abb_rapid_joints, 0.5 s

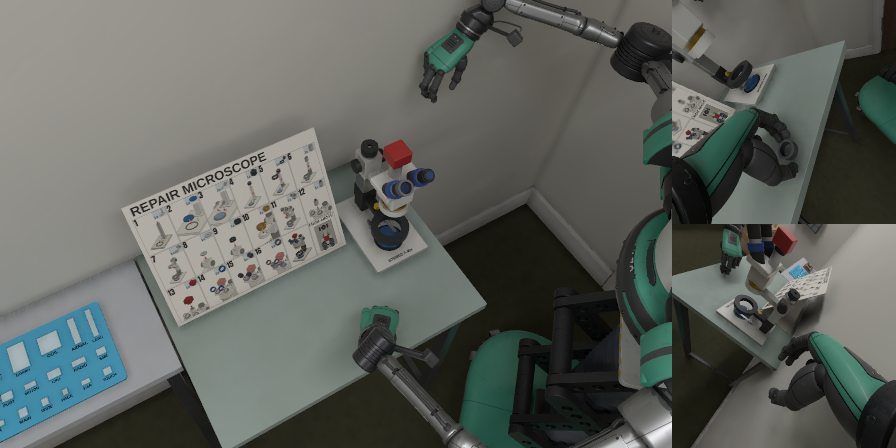R joints 56 75 -41 83 107 -75 -49, 502 -421 235, 0 1 -100, 64 77 0, 46, tips 15 16 125, 24 77 126, 6 77 125, -10 40 66, -21 39 59. L joints 53 39 -64 80 92 -62 -62, 493 112 15, 0 0 -100, -4 100 0, 41, tips 15 -19 124, 24 -75 125, 7 -75 125, -10 -41 66, -21 -39 60. Torso joints 279. Base. Camera 479 617 1229, 13 -52 -84, -96 -27 2
T_ROB_R: MoveAbsJ [56.0,75.3,-40.6,83.1,107.0,-74.7,-48.6], vmax, fine, tool0;
T_ROB_R: g_MoveTo 45.7;
T_ROB_R: Set_thumb [15.3,16.4,124.5];
T_ROB_R: Set_index [23.9,77.2,125.5];
T_ROB_R: Set_middle [6.1,77.0,125.3];
T_ROB_R: Set_ring [-9.8,39.7,66.3];
T_ROB_R: Set_little [-21.1,38.9,59.5];
T_ROB_L: MoveAbsJ [53.4,39.2,-63.5,80.4,91.9,-61.9,-62.0], vmax, fine, tool0;
T_ROB_L: g_MoveTo 40.6;
T_ROB_L: Set_thumb [14.5,-19.0,124.4];
T_ROB_L: Set_index [23.9,-74.6,125.3];
T_ROB_L: Set_middle [6.5,-74.6,125.5];
T_ROB_L: Set_ring [-9.5,-40.5,66.2];
T_ROB_L: Set_little [-21.3,-39.3,59.8];
Set_torso [279.2];
Set_base [0.0,0.0,0.0];

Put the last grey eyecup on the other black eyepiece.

T_ROB_R: g_MoveTo 45.6;
T_ROB_R: Set_thumb [15.3,16.3,124.5];
T_ROB_R: Set_ring [-9.8,39.8,66.3];
T_ROB_R: Set_little [-20.9,38.8,59.5];
T_ROB_L: MoveAbsJ [53.4,39.1,-63.5,80.4,91.8,-61.8,-62.1], vmax, fine, tool0;
T_ROB_L: g_MoveTo 23.6;
T_ROB_L: Set_thumb [14.7,-28.0,124.5];
T_ROB_L: Set_index [23.9,-65.5,125.3];
T_ROB_L: Set_middle [6.5,-65.3,125.5];
T_ROB_L: Set_little [-21.5,-39.4,59.5];
Set_base [-0.1,0.0,0.0];
